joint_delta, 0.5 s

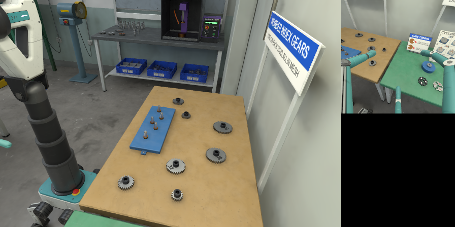R joints -49 30 65 123 -79 61 -113, 344 -463 319, 84 27 -48, 9 -93 -37, 135, tips 0 -73 200, 64 37 200, -64 37 200. Torso joints 464. Base. Camera 804 -653 694, -20 81 -56, 97 26 3

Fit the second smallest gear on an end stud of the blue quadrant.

R510572417584293475714459t500522500i481489500m519489500
